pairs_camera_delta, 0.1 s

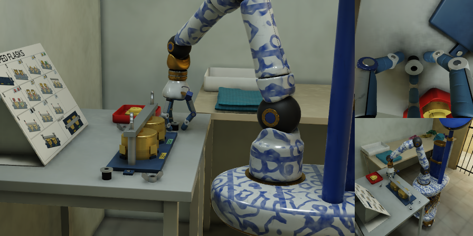R -7 24 1614, -5 97 24, -99 -8 10, 39, tips 0 -27 146, 24 14 146, -24 14 146. Base. Camera 420, 2 -97 -24

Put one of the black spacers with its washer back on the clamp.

position x=+0 y=+0 z=+0 grip=-14 thumb thumb_x=+0 thumb_y=+6 thumb_z=-2 index index_x=-5 index_y=-3 index_z=-2 middle middle_x=+6 middle_y=-3 middle_z=-2 | base forward=+0 left=+0 turn_left=+0.0
